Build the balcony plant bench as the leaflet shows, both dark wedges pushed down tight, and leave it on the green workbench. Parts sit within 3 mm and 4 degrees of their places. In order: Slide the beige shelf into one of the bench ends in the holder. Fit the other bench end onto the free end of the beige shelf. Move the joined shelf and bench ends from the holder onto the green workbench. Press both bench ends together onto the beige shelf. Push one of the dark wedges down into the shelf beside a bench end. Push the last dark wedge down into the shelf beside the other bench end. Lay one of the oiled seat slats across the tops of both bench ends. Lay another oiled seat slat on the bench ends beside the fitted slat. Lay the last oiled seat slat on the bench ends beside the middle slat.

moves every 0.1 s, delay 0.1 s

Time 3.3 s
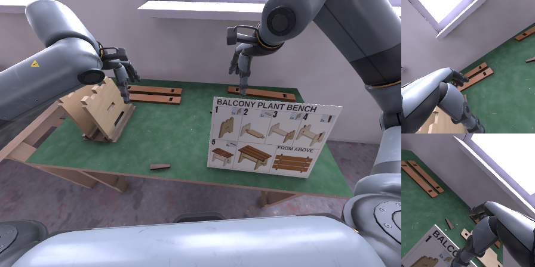C554 R529559348500600500494500600096t517487622i529606624m506607625r482607621e607547295 L437570350500600499507499400096t517513622i529394623m506393625r482393621e376550265

hold
R500498500 L500498500
R500492500e500492500 L500492500e500492500
R500484500e500483500 L500483500e500483500
R500477499e500478500 L500476499e500478500
R500474499e499478501 L500475499e500478501
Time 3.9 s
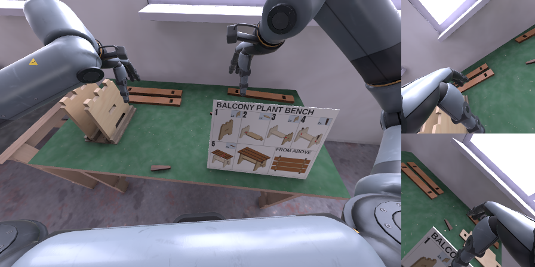C554 R529558348500600500494500600096t517487622i529606624m506607625r482607621e607547295 L437569350500600499507499400096t517513622i529394623m506393625r482393621e376549265

R500478500e499480501 L500479500e501481502
R500482500e500483500 L500482500e500483500
R500480500e500480500 L500480500e500480500
R500480500e500480500 L500480500e500480500
R500482500e500482500 L500482499e500482500
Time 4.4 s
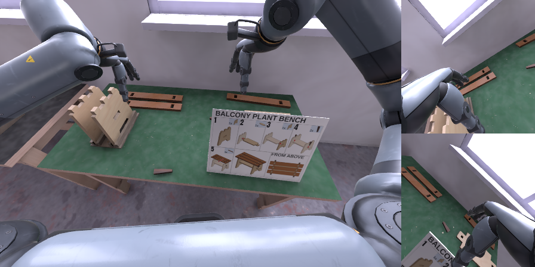C554 R529557348500600500494500600096t517487622i529606623m506607625r482607621e606546296 L437568350500600499507499400096t517513622i529394623m506393625r482393621e376549265

R500483500e500483500 L500483500e500483500
R500486500e501484499 L500485500e500483499
R500491500e502487498 L500491500e499486498
hold
hold
